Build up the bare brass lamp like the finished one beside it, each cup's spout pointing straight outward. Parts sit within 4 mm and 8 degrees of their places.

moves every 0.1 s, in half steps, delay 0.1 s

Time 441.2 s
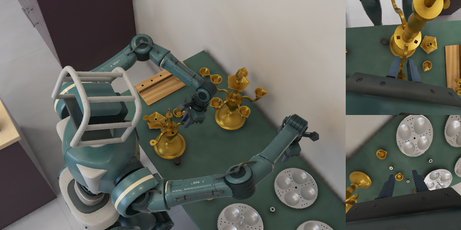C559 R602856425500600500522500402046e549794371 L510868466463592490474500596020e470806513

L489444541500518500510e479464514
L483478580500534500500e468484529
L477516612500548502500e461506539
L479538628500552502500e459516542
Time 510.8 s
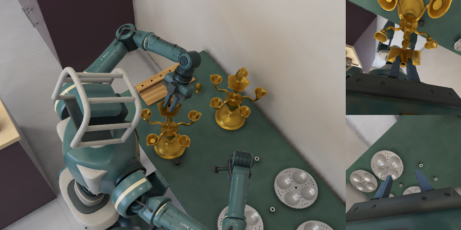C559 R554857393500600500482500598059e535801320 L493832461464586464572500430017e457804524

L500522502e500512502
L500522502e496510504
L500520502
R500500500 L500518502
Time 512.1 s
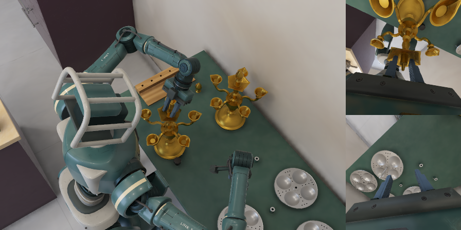C559 R554857393501600500482500598059e534802320 L494840461464586464572500430029e456809526

L500460502
L509450513504498498500
L519456531507496493523
L531488562511492491500e485482507
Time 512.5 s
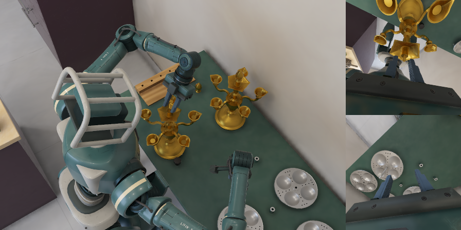C559 R554857393501600500482500598059e534802320 L495832463466587465572501431029e456805525

L538528591513490489500e465480519
L537552605513490489500e460490523
L531558606513490489500
L525564604511490489500
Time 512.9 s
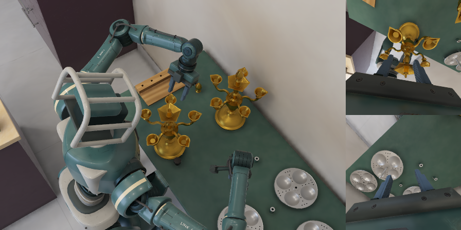C559 R554857393501600500482500598059e534802320 L503839485476593472578501437052e449803529

L523568604513490489500
L520568601513492491500
L520570599513492491500
L520574599513490491500e479524512
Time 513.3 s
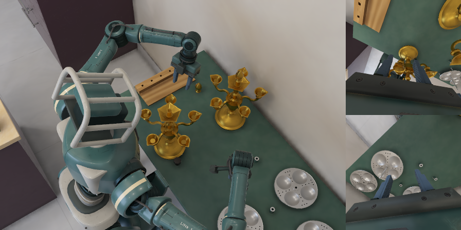C559 R554857393501600500482500598059e534802320 L507854507484596479582501443052e443810533

L522576594513490491500e487520507
L528580590515490491500
L533584584515490491500
L542584571517490489500
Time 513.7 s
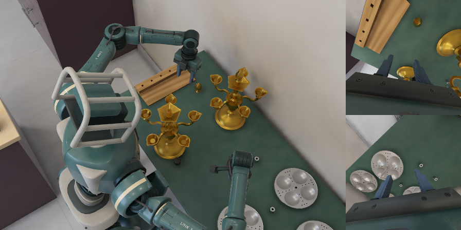C559 R554857393501600500482500598059e534801320 L512869524491599486586501448052e442814534

L547584556517490491500
L553574536515490491500
L553560516511492493500
L546546500508494495500
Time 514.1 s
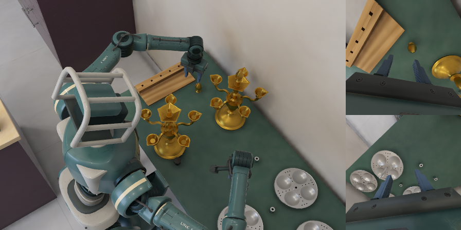C559 R554857393501600500482500598059e534801320 L522886535498600497589501455052e448821531

L536536493506496496500
L520518494
L506506498
hold
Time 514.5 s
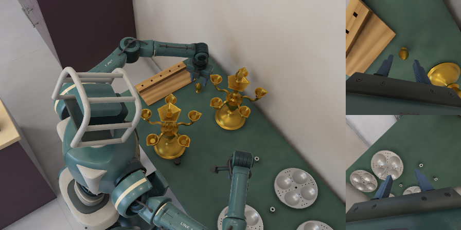C559 R554857393501600500482500598059e534801320 L528892535500600500590500457052e455825526

hold
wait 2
L500516502
L502532502500500500493
L502542502
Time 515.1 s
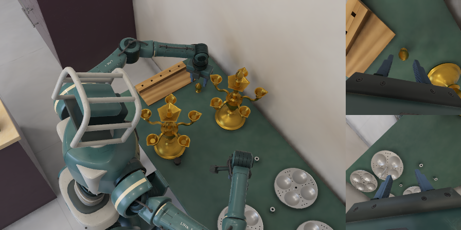C559 R554857393501600500482500598059e534801320 L528894535500600500590500457052e455826526

L500542502
L498538500
L500526500
L502514500
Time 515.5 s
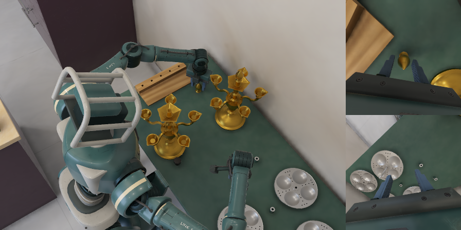C559 R554857393501600500482500598059e534801320 L528903535500600500590500457045e456830524

hold
hold
L498498500500500500484
hold
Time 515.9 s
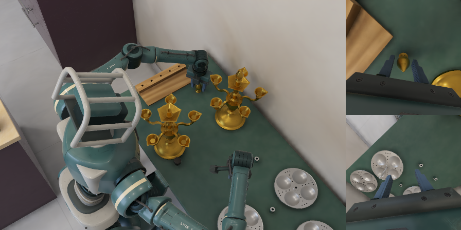C559 R554857393501600500482500598059e534801320 L528904535500600500590500457044e456831524

L500500500
hold
hold
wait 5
L500480500500500500508
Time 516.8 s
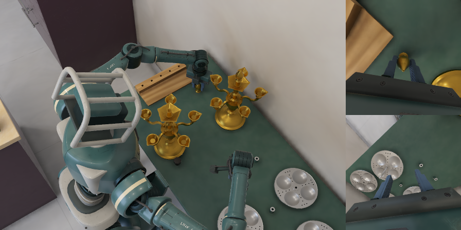C559 R554857393501600500482500598059e534801320 L528904535500600500590500457032e456831524

L496458498500502500500
L474436496500510500500
L449426488498518500500e440454545
L432416480498528500500
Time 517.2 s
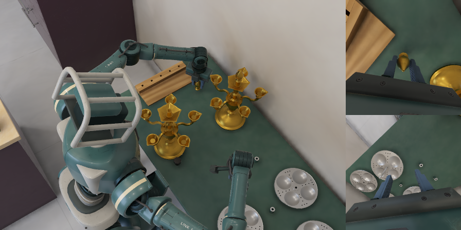C559 R554857393500600500482500598059e534801320 L526896535499600500589501454032e453828527

L425408466500536502500
L430402454500540500500
L435400445500542500500
L444402436498542502500
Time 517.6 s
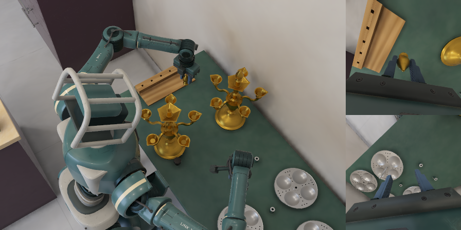C559 R554857393501600500482500598059e534802320 L511877528500600500575500434032e437818536

L454402430498542502500e474458506
L461404421500542502500e492452499
L467406416500540500500
L472410410498540500500
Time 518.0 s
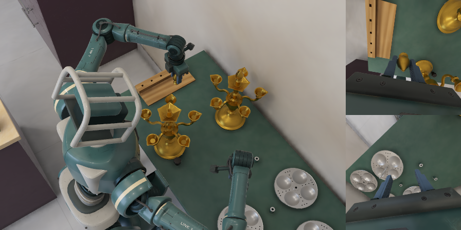C559 R554857393500600500482500598059e534802320 L500855511500600501548501412032e431807537

L478410407498540500500
L480414401500540502500
L483418397500540502500e548450472
L487426397498540500500e545440466
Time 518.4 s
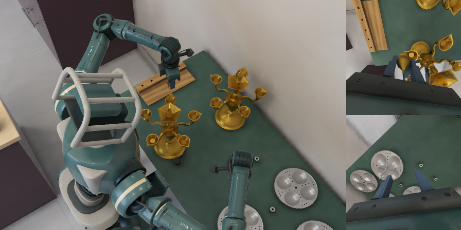C559 R554857393501600500482500598059e534802320 L495836491500600501521501402032e438798533

L487434397498538500500e541430458
L488448405500534500500e541442456
L491464416500530500500e541464460
L493486436498520500500e534482471
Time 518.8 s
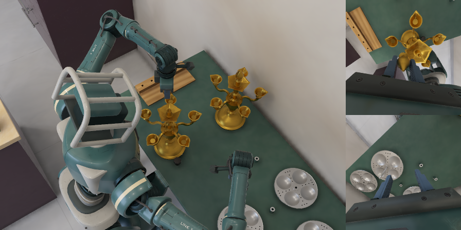C559 R554857393501600500482500598059e534802320 L492824470500600501494501400032e447786524

L494502454498512500500e523492482
L496506476
L499502492
hold
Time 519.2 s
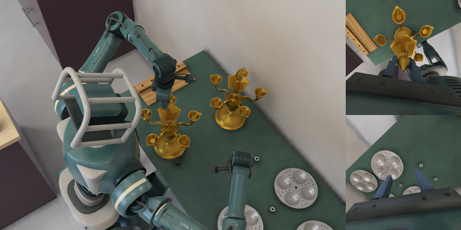C559 R554857393501600500482500598059e534802320 L491824462500600500486500401032e450785522

hold
L508504499500500498505
L514508501
L514510501502500498500
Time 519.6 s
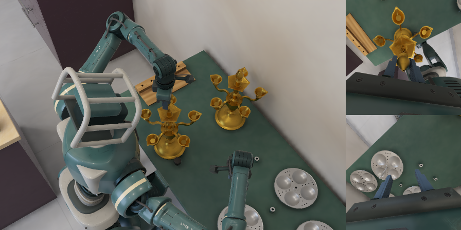C559 R554857393501600500482500598059e534802320 L493824462501600500486500401032e451785522

L510508499
L506510499
L502510500
L500508500
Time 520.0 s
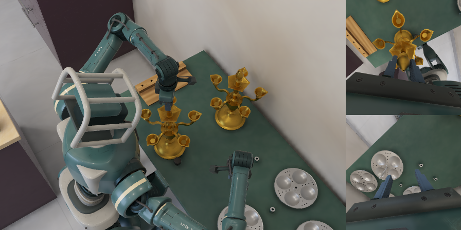C559 R554857393501600500482500598059e534802320 L494827462501600501486501401032e452786521

L500506500
L500508500
L500508500
hold
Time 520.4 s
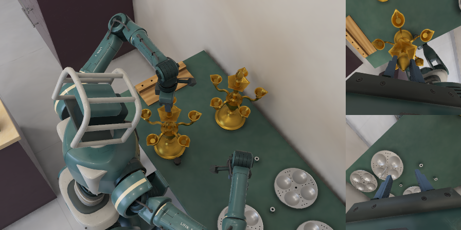C559 R554857393501600500482500598059e534802320 L494829462501600501486501401032e452787522

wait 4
L498498500
hold
hold
L500508500
L498518500500500500513
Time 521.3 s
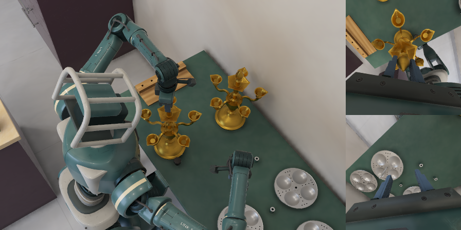C559 R554857393501600500482500598059e534802320 L494829462502600501486501401032e452787522

L498514500
L500504500
hold
hold
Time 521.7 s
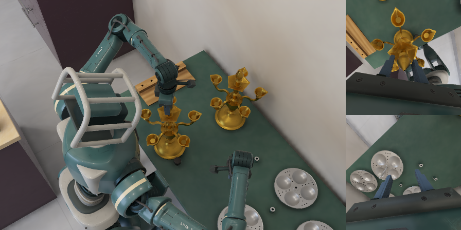C559 R554857393501600500482500598059e534802320 L494831462502600501486501401045e452789522

hold
hold
L500482500
L500462500
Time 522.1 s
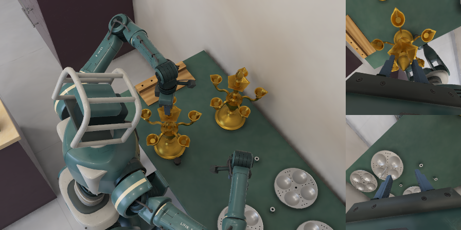C559 R554857393501600500482500598059e534802320 L494831462501600501486501401045e452789522

L496442502e489470493
L489434511e480466496
L465450537e455484520
L441474563e421494541
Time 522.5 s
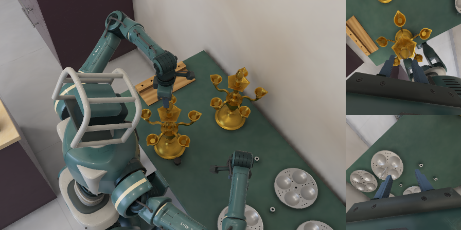C559 R554857393500600500482500598059e534802320 L491818465502600501486501401045e447783523

L430488578e400498547
L434492576e403510542
L443494565e421520535
L452492554e436520525
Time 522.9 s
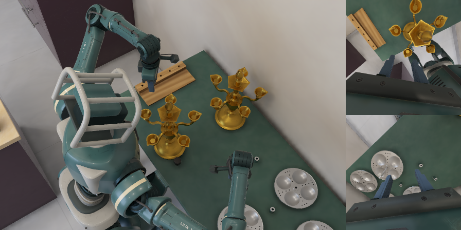C559 R554857393500600500482500598059e534802320 L478816479502600500486500401045e431784530

L459494542
L468496529
L483498515
hold
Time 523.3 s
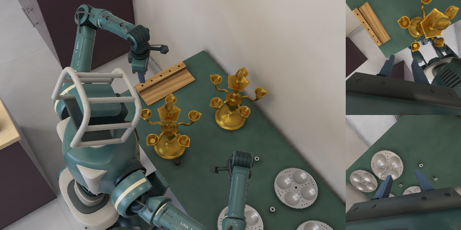C559 R554857393501600500482500598059e534802320 L470815487502600500486501401045e419788535

hold
hold
hold
hold
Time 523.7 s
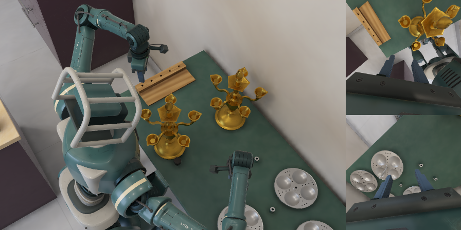C559 R554857393501600500482500598059e534802320 L470815487501600500486501401045e419788535

hold
hold
hold
hold
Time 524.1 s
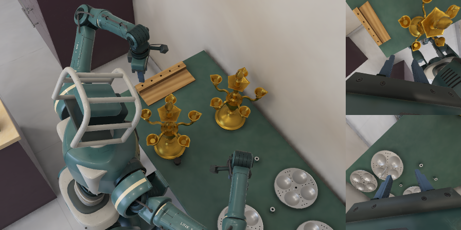C559 R554857393501600500482500598059e534802320 L470815487501600501486501401045e419788535

hold
hold
hold
hold
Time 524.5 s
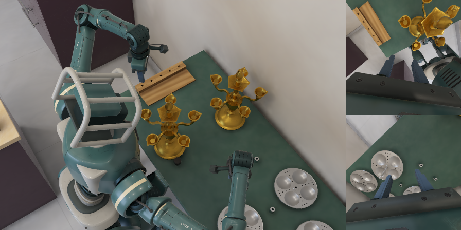C559 R554857393501600500482500598059e534802320 L470815487501600501486501401045e419788535

done
